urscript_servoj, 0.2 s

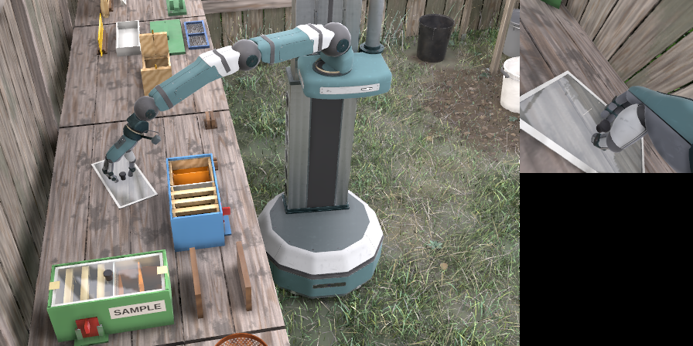R joints 67 79 32 32 0, 386 -729 19, 0 0 -100, 39 -92 0, 33, tips 15 23 124, 21 71 125, 4 71 125. Torso joints 644. Base. Camera 1945 -431 1222, -78 7 -62, 10 99 -1
servoj([1.1697, 1.3731, 0.5597, 0.5628, 0.0034])
rq_move(167)
set_thumb([0.015, 0.023, 0.124])
set_index([0.021, 0.071, 0.125])
set_middle([0.004, 0.071, 0.125])
set_torso([0.644])
set_base([0.000, 0.000, 0.0000])

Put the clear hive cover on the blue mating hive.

servoj([1.1690, 1.3784, 0.5527, 0.5623, 0.0039])
rq_move(170)
set_thumb([0.015, 0.025, 0.124])
set_index([0.021, 0.070, 0.125])
set_middle([0.004, 0.070, 0.125])
set_base([0.000, 0.000, -0.0004])
